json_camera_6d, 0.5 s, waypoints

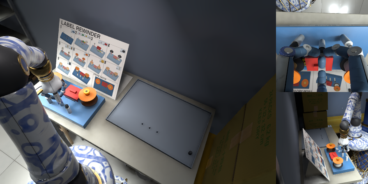R -370 31 802, -4 61 79, -55 -68 49, 10, tips 0 -13 131, 11 6 132, -11 6 131. Camera 756, 4 -61 -79
{"arm": {"position": [-0.370, 0.031, 0.802], "rotation": [-0.836, 0.417, -0.356, -0.547, -0.678, 0.491], "gripper": 0.010, "thumb": [0.000, -0.013, 0.131], "index": [0.011, 0.006, 0.132], "middle": [-0.011, 0.006, 0.131]}}

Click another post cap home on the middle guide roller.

{"arm": {"position": [-0.370, 0.031, 0.803], "rotation": [-0.836, 0.416, -0.357, -0.547, -0.677, 0.491], "gripper": 0.020, "thumb": [0.000, -0.017, 0.131], "index": [0.015, 0.008, 0.133], "middle": [-0.015, 0.008, 0.131]}}
